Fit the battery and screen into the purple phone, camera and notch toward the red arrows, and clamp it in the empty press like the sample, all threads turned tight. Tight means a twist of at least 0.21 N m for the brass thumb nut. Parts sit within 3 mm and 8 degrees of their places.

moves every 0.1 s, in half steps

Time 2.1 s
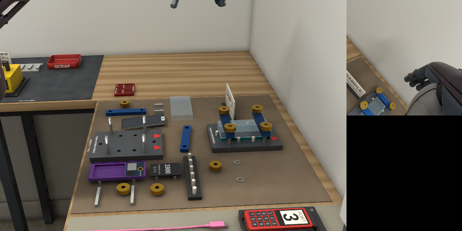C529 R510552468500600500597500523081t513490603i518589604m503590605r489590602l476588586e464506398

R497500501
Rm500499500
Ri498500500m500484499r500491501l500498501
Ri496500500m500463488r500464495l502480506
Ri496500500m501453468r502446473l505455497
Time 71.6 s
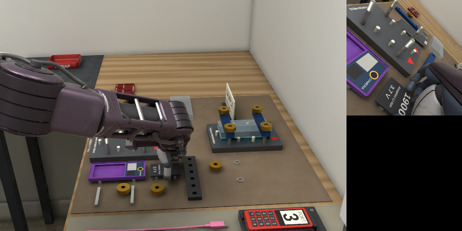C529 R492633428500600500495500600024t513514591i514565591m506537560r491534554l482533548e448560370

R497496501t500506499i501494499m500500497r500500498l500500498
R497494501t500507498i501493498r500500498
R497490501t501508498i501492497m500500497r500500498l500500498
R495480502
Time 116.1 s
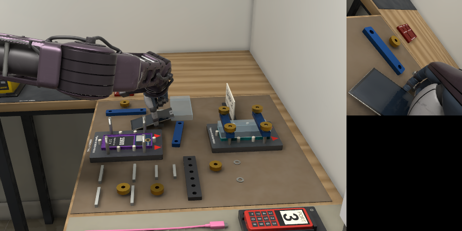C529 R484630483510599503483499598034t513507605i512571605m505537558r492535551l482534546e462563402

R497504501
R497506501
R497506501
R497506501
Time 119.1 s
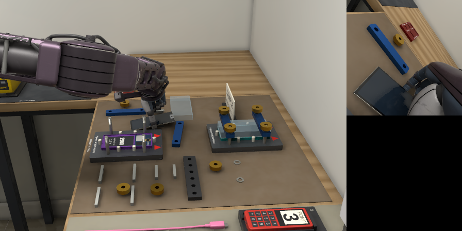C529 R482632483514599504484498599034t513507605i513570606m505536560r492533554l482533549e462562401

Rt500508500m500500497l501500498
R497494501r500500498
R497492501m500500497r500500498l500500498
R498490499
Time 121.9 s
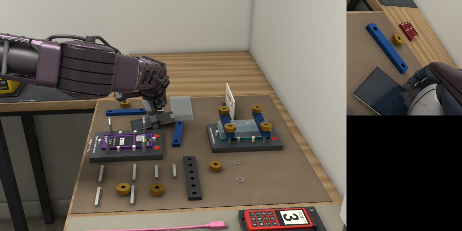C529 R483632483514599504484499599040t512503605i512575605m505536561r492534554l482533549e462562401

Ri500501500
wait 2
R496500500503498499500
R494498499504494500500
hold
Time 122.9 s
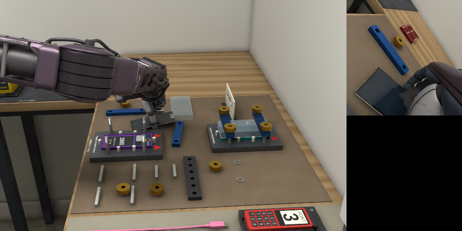C529 R482631483514599506481497598038t513505605i512573605m505536562r492534555l482533550e462564400

Rt500504500i500495500
Rt500504500i500496500
Rt501500500i500498500
Rt500503500i500495500m500500499r500500499l500500499
Ri501495500m500500498r500500498l500500498
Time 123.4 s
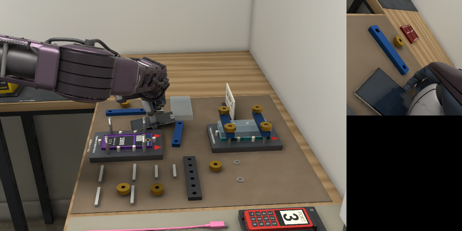C529 R482631483514599506481497598035t513506605i512570605m505536562r492534555l482533549e462564400

R497498501t500505500m500500497
R497496501i501495500r500500498l501501498
Rt500505500m500500498r500501498
R497494501m500500498
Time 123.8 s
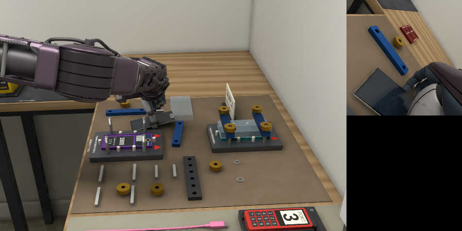C529 R482631483514599506481497598034t513506605i513570605m505536559r492534552l482534547e462563400

R497492501
R497490501
R497488501
R497488501
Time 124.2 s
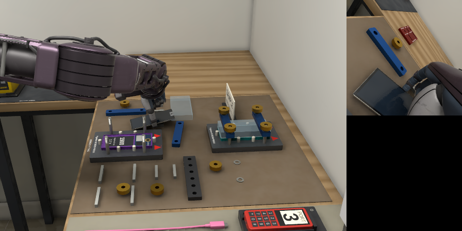C529 R482630483514599506481497598034t513506605i513570605m505536557r492535552l482534547e462563400

hold
R497496501
hold
hold
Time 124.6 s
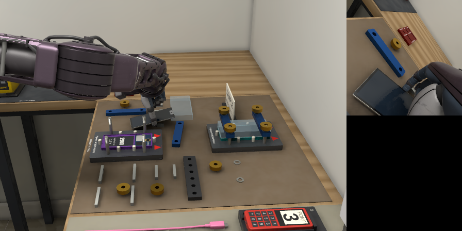C529 R482629483514599506481496598034t513506605i513570605m505536557r492535552l482534547e462562400

R497490501
R497480501
R498468499
R497458496
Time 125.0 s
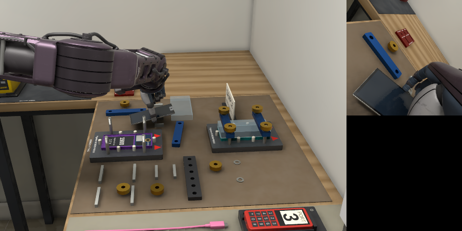C529 R482625482514599506481497598034t513506605i513570605m505536557r492535552l482534547e462561399

R493448490500502500500
R488442483e496462476
R484440473497504501500
R480444462497506501500
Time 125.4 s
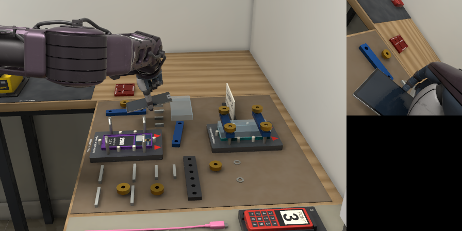C529 R480614478514599505483497599034t513506605i513570605m505536557r492535552l482534547e461554394

R475454453497508501500
R472466447499508502500
R469480439497508501500
R468494436497508501500
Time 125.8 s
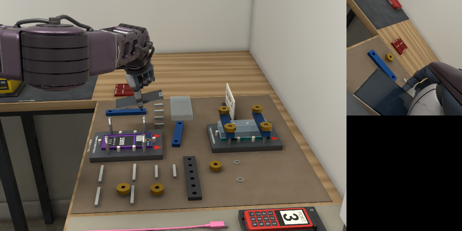C529 R475608468514599503489498599034t513506605i513570605m505536557r492535552l482534547e456550383

R469512439497508501500
R471526444497508501500
R475538453497508501500t501505500i499496500r500500499l500500499
R480544462499506502500
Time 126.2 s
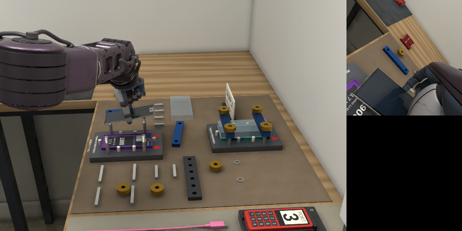C529 R470614457513599502494499600034t513506605i512570605m505536557r492535551l482534546e450552373

R487548476499504502500
R492546485
R495538496e502508501
R496528498e503502504
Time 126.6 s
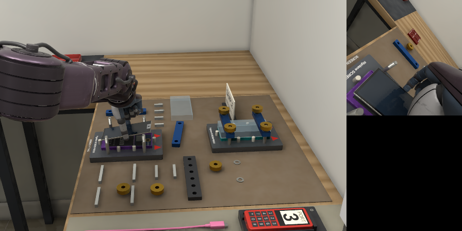C529 R469621454512599501495499600034t513507605i512570605m505536557r492534551l482534546e449555371

hold
hold
R499500502
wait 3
Rt499505500i501495500
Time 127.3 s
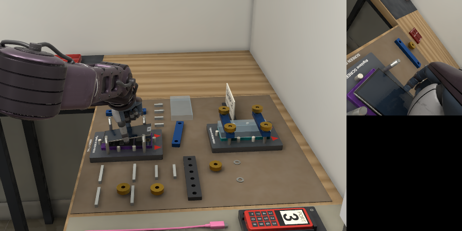C529 R469623454512599501495499600034t513507605i512570605m505536557r492534551l482534546e449555372

hold
R499498502
hold
hold
